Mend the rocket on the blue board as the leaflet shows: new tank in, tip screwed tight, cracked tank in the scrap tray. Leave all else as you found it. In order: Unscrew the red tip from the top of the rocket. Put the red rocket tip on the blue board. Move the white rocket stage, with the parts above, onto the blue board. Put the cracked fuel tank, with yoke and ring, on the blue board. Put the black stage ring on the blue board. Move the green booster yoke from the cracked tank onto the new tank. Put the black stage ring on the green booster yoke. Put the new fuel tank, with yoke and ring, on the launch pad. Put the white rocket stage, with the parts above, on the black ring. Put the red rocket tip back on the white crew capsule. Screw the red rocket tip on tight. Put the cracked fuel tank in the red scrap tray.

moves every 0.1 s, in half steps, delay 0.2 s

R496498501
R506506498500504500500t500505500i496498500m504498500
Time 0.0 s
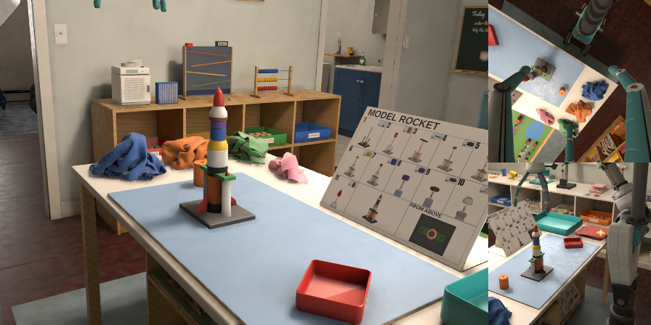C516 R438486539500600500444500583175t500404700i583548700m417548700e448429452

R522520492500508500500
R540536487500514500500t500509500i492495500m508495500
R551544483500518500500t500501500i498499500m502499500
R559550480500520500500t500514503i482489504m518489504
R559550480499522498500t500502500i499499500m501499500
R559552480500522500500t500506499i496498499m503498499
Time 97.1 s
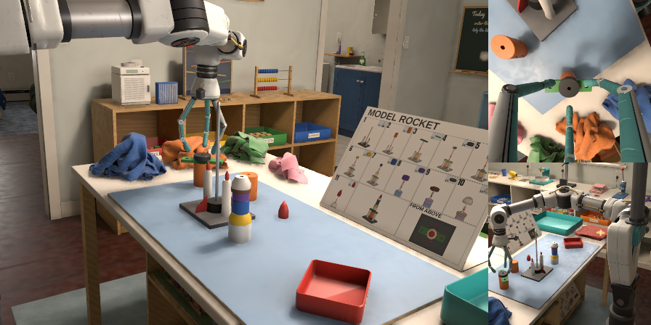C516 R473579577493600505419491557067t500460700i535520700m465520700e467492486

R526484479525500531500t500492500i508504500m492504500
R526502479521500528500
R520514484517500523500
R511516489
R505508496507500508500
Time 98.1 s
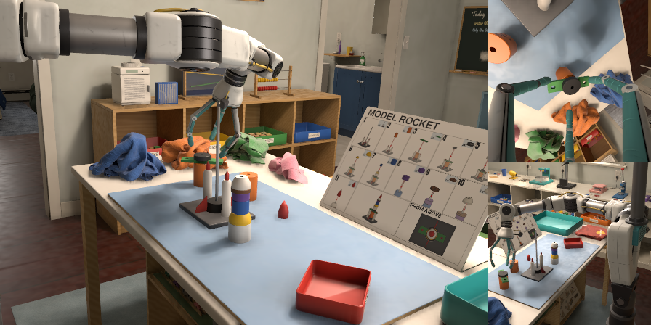C516 R477577573468591525425459552089t500449700i544525700m456525700e475503470

R497498499
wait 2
R494518500
R491540504e496518506
R485564506500502500500
R485578510
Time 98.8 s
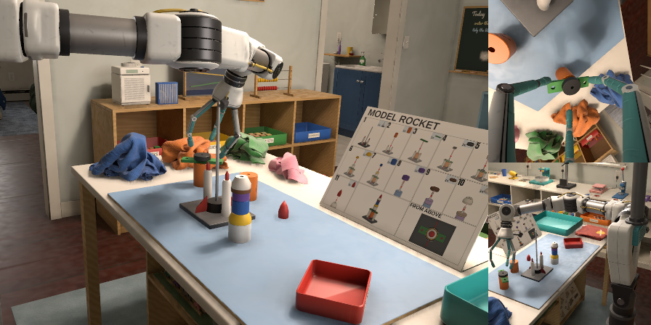C516 R477579573468591524425459552089t500449700i544525700m456525700e475503470

R485584510
R485584510
R486570508
R487552505
R493530503
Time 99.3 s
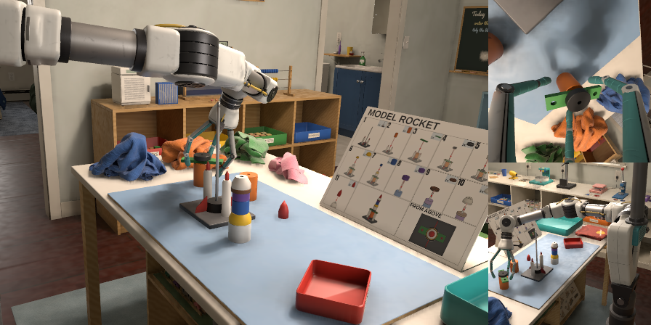C516 R475594575467591524426459553089t500449700i544525700m456525700e474510472

hold
hold
Rt500503500i498499500m503499500
Rt500508500i493496500m507496500
Rt500512500i490494500m510494500
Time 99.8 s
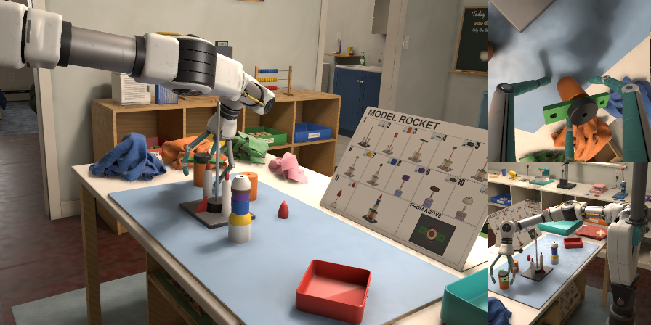C516 R474600576468591525426459553089t500449700i544525700m456525700e473514474

Rt500512500i489494500m511494500
Rt500512500i489494500m511494500
Rt500511500i489494500m511494500
Rt500505499i494497499m506497499
Rt500510497i486492496m514492496
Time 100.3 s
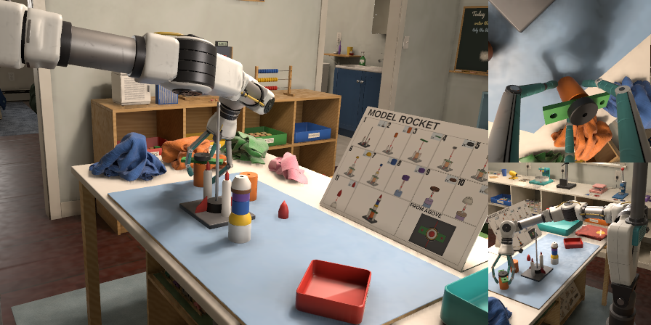C516 R474600576468591525426459553054t500467700i530517700m471517700e473514474

Rt500518494i476486491m525486491
Rt500522493i469483489m531483489
Ri470484489
hold
hold
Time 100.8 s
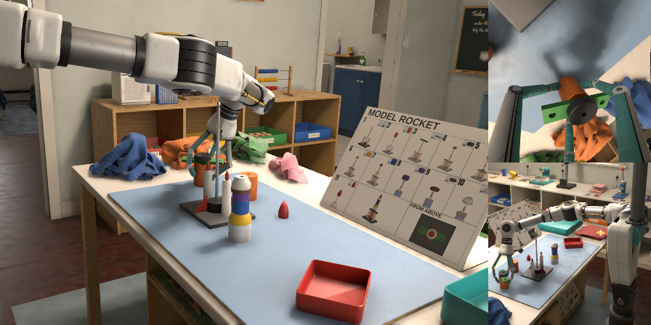C516 R474600576468591525426459553044t500474698i526514699m474514699e473514474

R496494501499500498500i470485489m530484489
R496490501
R494486502499500496500
R496482501496500495500
R494474502495500493500
R494464500493502492500
R495444498493506494500
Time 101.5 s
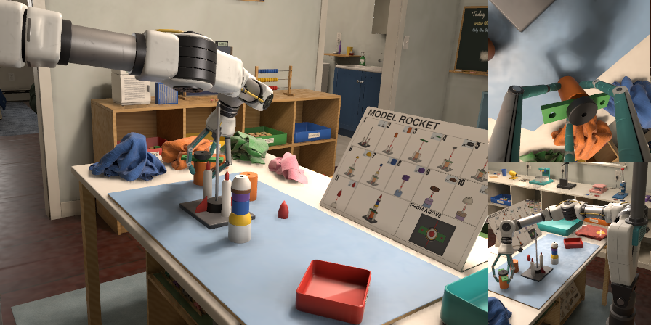C516 R474598576469592524425461554044t500474698i526514699m474514699e473513474

R495424493496514495500
R499400481497522497500
R501382470497528497500
R505372457497532497500
R506370448497536499500t500519495i469485489m531485489
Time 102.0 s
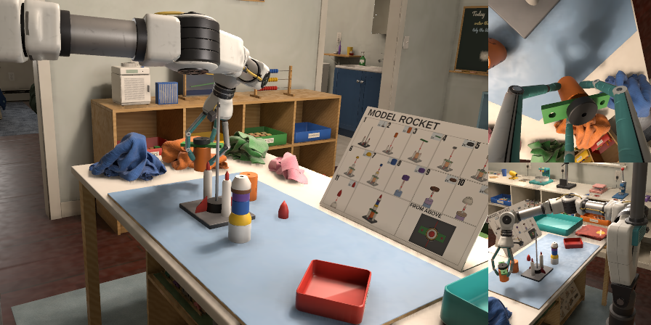C516 R474586575475594523428466561044t500474698i526514699m474514699e474504472

R508374437497540499500
R509376428497542499500
R511382421498542501500
R513386416500542500500
R514390411500542500500e499432400
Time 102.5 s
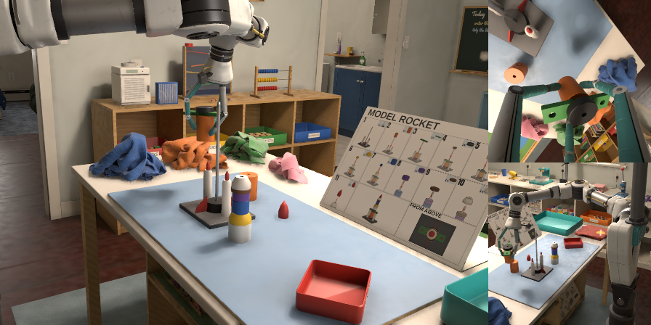C516 R476561563483595527446468578044t500474698i526514699m474515699e478488457

R517392408500542500500
R515394404501542502500
R515398404503540501500i468486489m532485489
R516398402503538501500
R516400402503536501500
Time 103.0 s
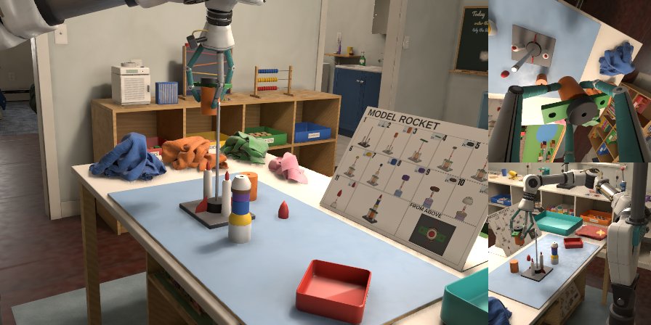C516 R480540546492595532471467590044t500474698i526514699m474515699e478474436

R515404404503532501500
R515414411503526501500
R512432425501518502500
R510454443
R504474464
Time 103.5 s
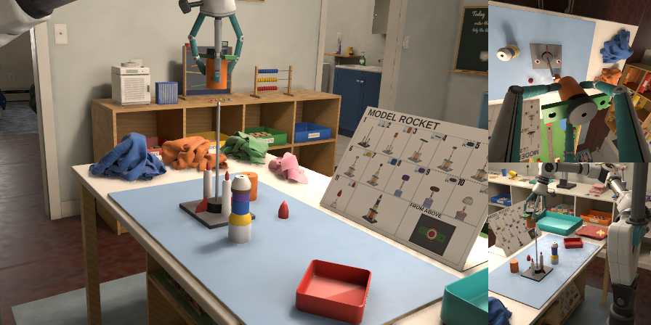C516 R485521527499594535492465593044t500474698i526515699m474515699e474468416

hold
hold
hold
hold
R498496501
hold
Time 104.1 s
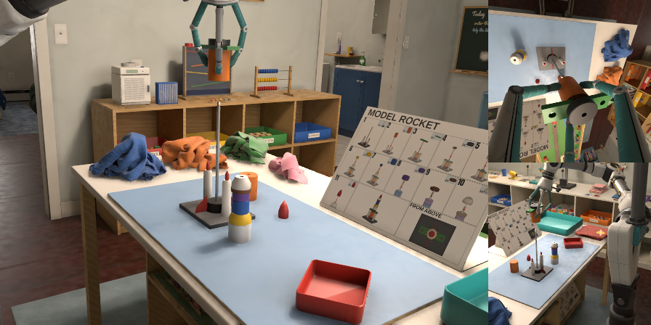C516 R486517521499594535495465594044t500474698i526515699m474515699e472467410

Rt500518495i468487489m533486488
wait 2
R496514501502500499500
R496534501504500499500
R496554501504500499500e502524478
R497562499506500498500
R497552499
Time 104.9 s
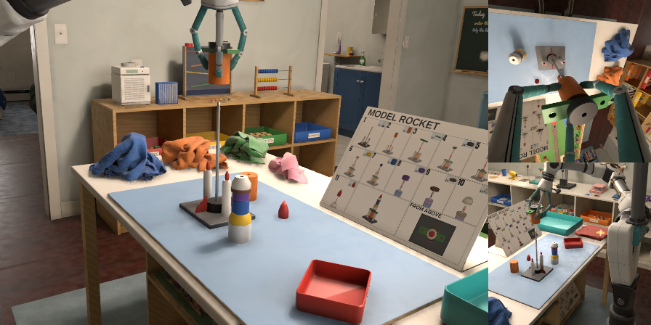C516 R486520521499593536495464593044t500474698i526515699m474515699e472468409

R497538499
R496526501
R496518501
R496510501
hold
